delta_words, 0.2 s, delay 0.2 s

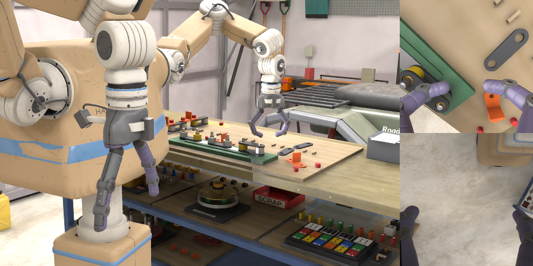R -103 281 703, 0 100 0, 41 0 91, 126, tips 0 -74 146, 0 74 147. L 226 395 1563, 0 100 1, 98 0 19, 41, tips 0 29 130, 0 -28 131. Base. Camera 469, 0 24 97, 100 -1 0

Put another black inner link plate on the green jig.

L right 27 down 14 away 16 cw 18t500500500i500500500
